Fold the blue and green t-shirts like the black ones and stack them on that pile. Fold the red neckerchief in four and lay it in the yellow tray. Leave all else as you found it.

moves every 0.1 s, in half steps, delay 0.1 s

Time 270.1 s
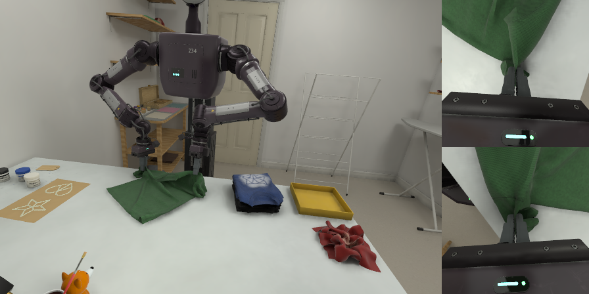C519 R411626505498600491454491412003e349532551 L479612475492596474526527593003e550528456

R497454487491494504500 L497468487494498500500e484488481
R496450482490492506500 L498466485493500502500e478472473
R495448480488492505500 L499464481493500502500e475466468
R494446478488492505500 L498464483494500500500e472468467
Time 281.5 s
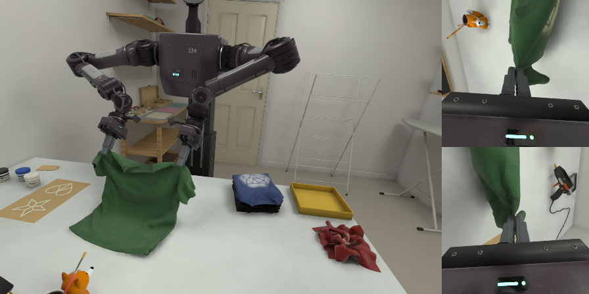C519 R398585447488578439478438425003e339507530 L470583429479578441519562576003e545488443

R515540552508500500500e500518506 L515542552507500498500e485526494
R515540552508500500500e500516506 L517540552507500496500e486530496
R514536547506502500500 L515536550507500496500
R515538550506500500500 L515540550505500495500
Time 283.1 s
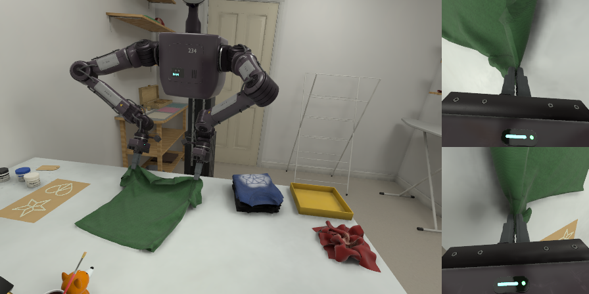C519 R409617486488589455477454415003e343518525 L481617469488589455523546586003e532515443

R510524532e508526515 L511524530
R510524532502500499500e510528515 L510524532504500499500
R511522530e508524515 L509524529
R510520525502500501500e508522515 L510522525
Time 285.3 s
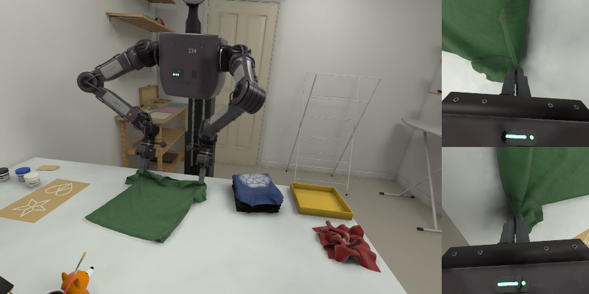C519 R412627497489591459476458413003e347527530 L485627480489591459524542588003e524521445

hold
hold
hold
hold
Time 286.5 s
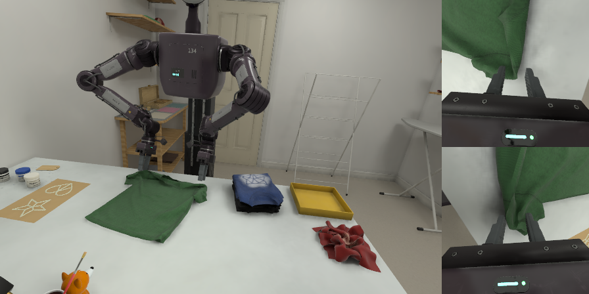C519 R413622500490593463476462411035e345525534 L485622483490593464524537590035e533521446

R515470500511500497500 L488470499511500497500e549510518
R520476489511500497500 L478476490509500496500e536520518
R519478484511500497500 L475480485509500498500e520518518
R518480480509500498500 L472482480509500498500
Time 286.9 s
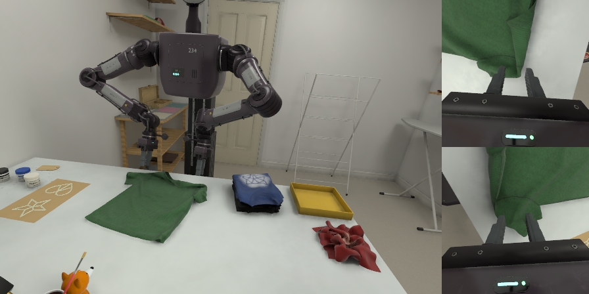C519 R417616497493595471475470408035e345527542 L481616482492596472525530592035e541524450

R515484477508500500500 L471486478507500498500
R509490484506500500500 L479490484
R502496494
L499498502500500500500
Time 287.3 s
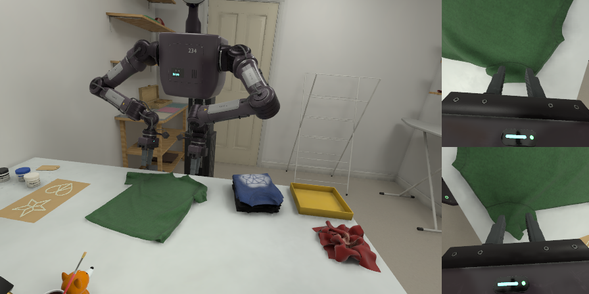C519 R419614494493597475474474407035e351535547 L477614478493597475526526593035e539525450

hold
L499500502
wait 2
R499502502
hold
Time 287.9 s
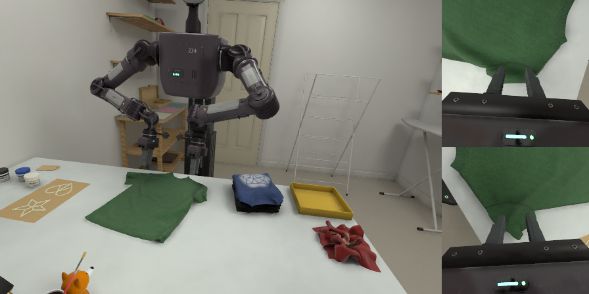C519 R419614494493597475474474407035e351536547 L477614478493597475526526593035e539525450

hold
hold
B501499494
B502497482
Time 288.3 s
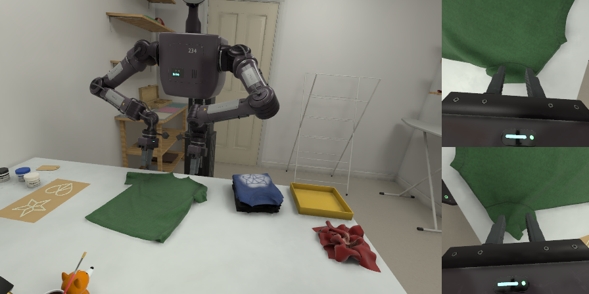C519 R419614494493597475474474407035e351536547 L476614478493597475526526593035e539525450

B503495467
B504493453
B505492442
B505491435
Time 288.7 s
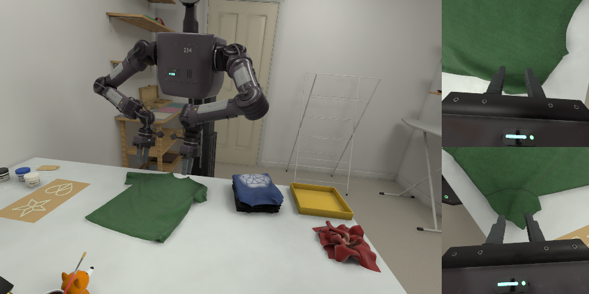C519 R411614499490597476464474410035e350536557 L466614477490597476536526589035e527525443

B505490432
B506490433
B505491439
B504492448
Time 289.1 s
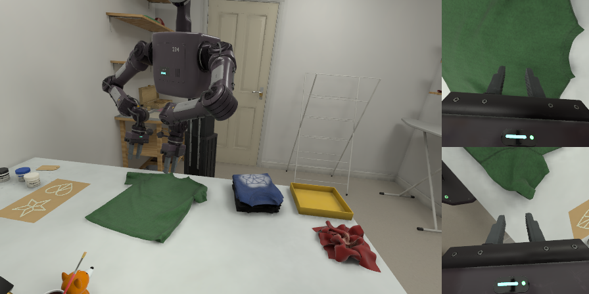C519 R397614512485597479446474420035e350536581 L447614478485597478554526580035e500525432

B504494460
B503496474
B501498489
hold
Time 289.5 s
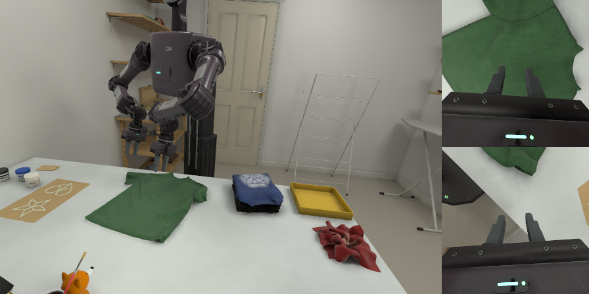C519 R391614519483597481438474426035e352536596 L437614480483597480562526574035e482525428

hold
hold
hold
hold
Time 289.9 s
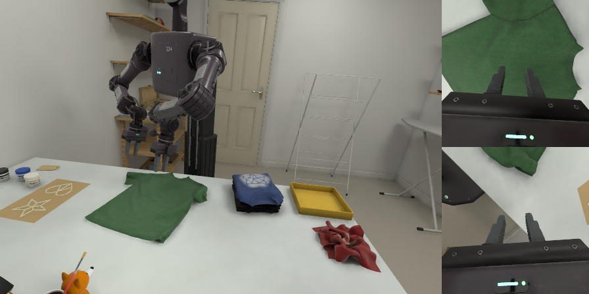C519 R392614519483597481438474426035e352536595 L438614480483597480562526574035e482525429

R502500499500504500500 L496500493500494500495
R503502497501508498500 L492502485502486501500
R504504495501510498500 L488502482504482501500
R504504495501512498500 L487502480503480503500
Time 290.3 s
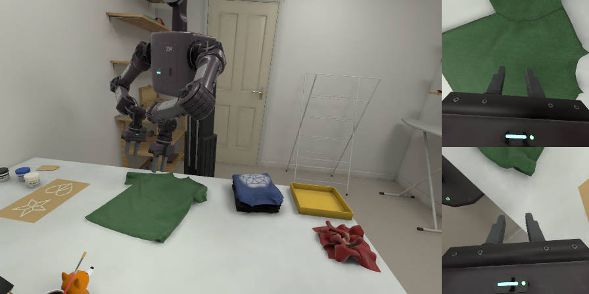C519 R392614518483597481435475429035e354537595 L436614478484597480557525578035e482525428

R504504493501514496500 L485504477501480502500
R502504492501514496500 L484504477503478503500
R502504492501514498500 L482504474504476501500
R504504493501516498500 L483504472504474501500
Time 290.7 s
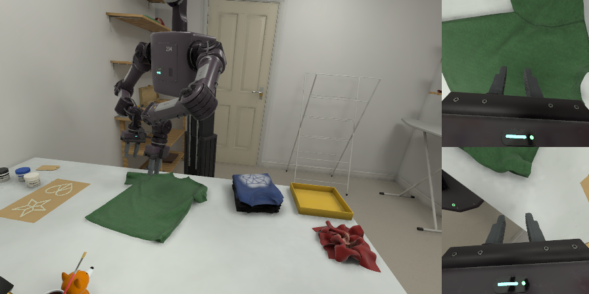C519 R392615516484597484427477436035e359543595 L432615473486597480542524587030e484525428

R504504493501516496500 L481504472503472503500
R504506493501516496500 L477504469503470503500
R503506490501518496500 L478504467503470503500e494496498
R503506488501520496500 L478504467505468504500
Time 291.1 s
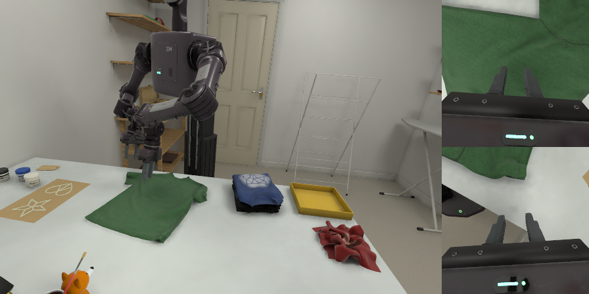C519 R392617514485598487418480447035e369550594 L427617465489597480519522596030e484525428

R505506489501520496500e562530500 L474504466505468504500
R505506491501520496500e569526504 L475506464504468501500
R505506491501520496500e564524501 L475506464504466501500
R503506488501520496500e555520494 L475504464505464504500
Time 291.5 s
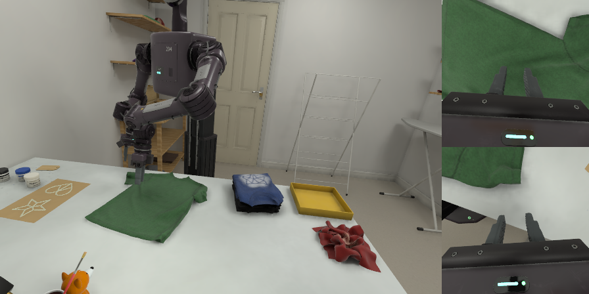C519 R393618512487599490411484458035e380555595 L421618458493598481497518598030e483525428

R503506488501520496500e547516488 L475504464505466504500
R503504488501522496500e542514484 L473506462505466504500
R504504486501522496500 L473506464505464504500
R505506489501522496500 L473506464503464503500
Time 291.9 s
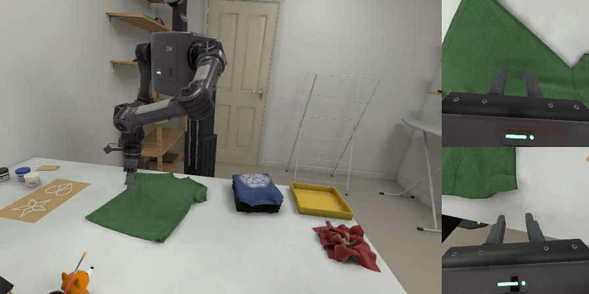C519 R393620509489599493404487474035e391559593 L415620449495599484470514594030e482525429

R505506489501520496500 L475504464503466503500
R503504488501520496500 L475504464505466504500
R503506488501520496500 L473506464505466504500
R503506488501520496500 L474504466503466503500
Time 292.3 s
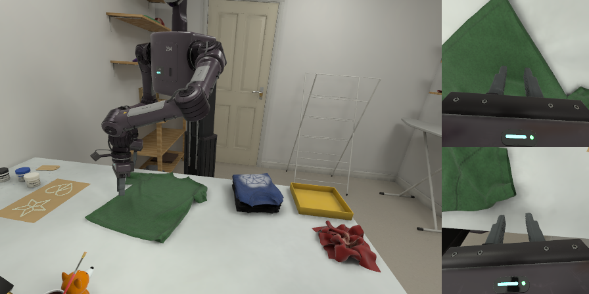C519 R394621506492600496401491489035e398561590 L409621441497599487445510583030e479527430

R503504488501520496500 L474504468503466503500
R505504491499520496500 L475504468504468501500
R505504491499518496500 L475504468504470501500
R503506490501518496500 L477504469503472503500
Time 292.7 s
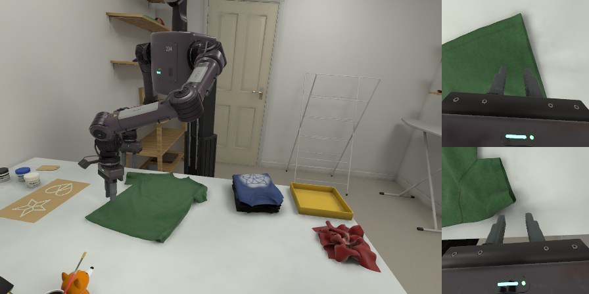C519 R395622503494600497400494504035e402562587 L403622433499599489426507567030e474528432

R503504490501516496500 L479504471503472503500
R504504493501516496500 L480502474503472503500
R504504493501516496500 L480502476503476503500
R504504493501514498500 L482502476503478503500
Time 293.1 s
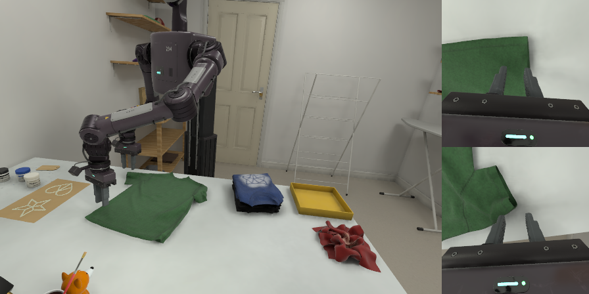C519 R395624501498600499402498519035e406563583 L397624426499600493412503548030e468529434

R502502492501512498500 L484502477501478502500
R502502494501510498500 L484502481501480502500
R502502494501510498500 L486502482502482501500
R501502496501510498500 L488500484502486501500
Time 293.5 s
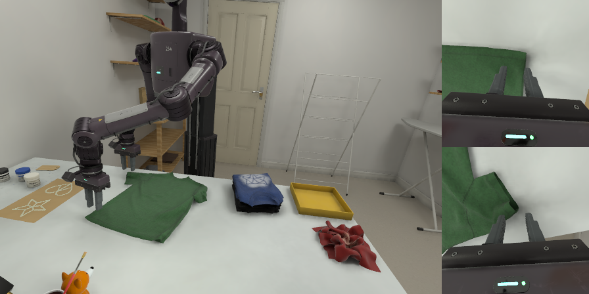C519 R396625499499600500403499526035e407563582 L394625421499600494406501535030e464529436

R502500499 L494498492501492502500
hold
hold
hold
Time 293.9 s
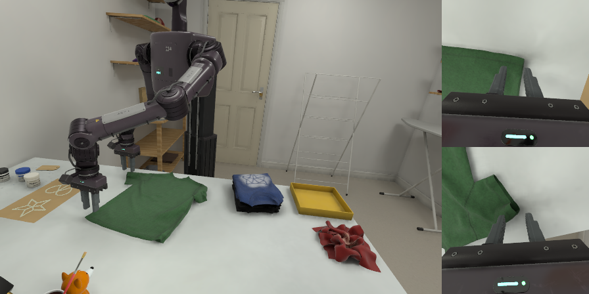C519 R396625499500600500404500530035e408563581 L393625419498600495405500530030e462529436

R499500502
hold
hold
R498500501 L499498504
hold
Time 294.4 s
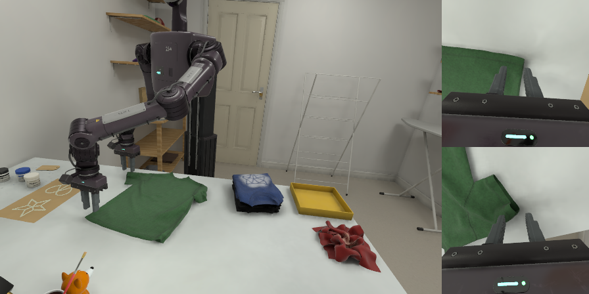C519 R396625499500600500404500529035e408563581 L393625419498600495405500530030e462529437

hold
R501498502
hold
R502502501 L502502501
R504510501 L502508501
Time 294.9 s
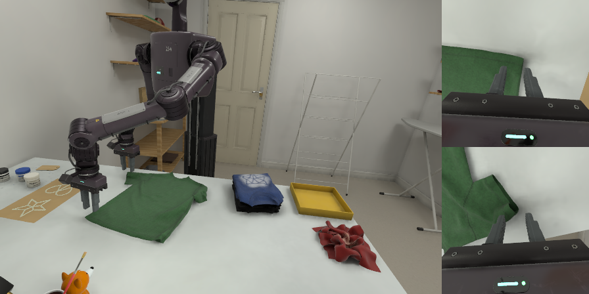C519 R395625499500600500404500529035e408563581 L392625420498600495405500530030e462529437

R504516499 L502514501e484498506
R502520499 L501520498
R502522499 L499520496
R504524499 L502522499
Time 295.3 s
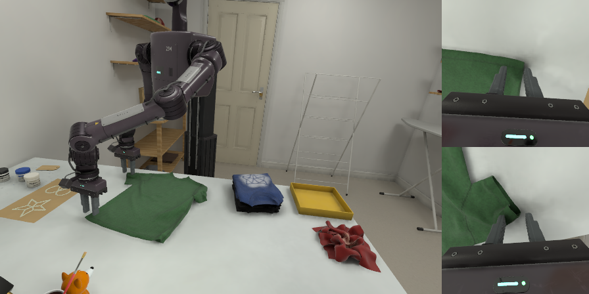C519 R396629498500600501404500529035e403563581 L392629419498600495405500530030e460529438

R506520502 L502520499
R504516501 L502516501
R502512501 L500510500
L502504501
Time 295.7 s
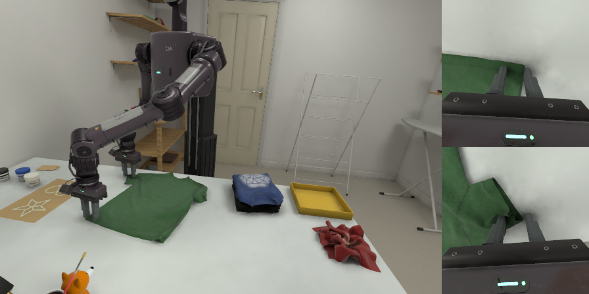C519 R397633498500600500404500529035e398563582 L392633418498600495405500530030e458530440

hold
hold
R502504501500500500495 L502502501500500500496
R504504501 L504502501
R506502500500500500490 L506502502500500500490
